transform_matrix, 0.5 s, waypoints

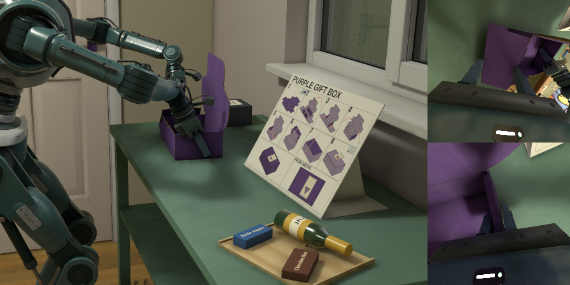R 527 -117 25, 46 -4 -89, 1 -100 5, 19. L 501 194 79, 1 -59 -81, 2 -81 59, 65. Base. Camera 165 -1870 581, 21 94 -28, 98 -21 2
right matrix: 0.886 0.007 0.463 0.527 0.030 -0.999 -0.043 -0.117 0.462 0.052 -0.885 0.025; gripper: 0.019
left matrix: 1.000 0.017 0.007 0.501 0.017 -0.805 -0.592 0.194 -0.005 0.592 -0.806 0.079; gripper: 0.065
base: 0.000 0.000 0.000

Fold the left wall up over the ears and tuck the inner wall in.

right matrix: 0.882 -0.005 0.472 0.528 0.021 -0.999 -0.049 -0.118 0.471 0.054 -0.880 0.012
left matrix: 1.000 0.015 0.005 0.503 0.015 -0.802 -0.597 0.131 -0.005 0.597 -0.802 0.082; gripper: 0.058
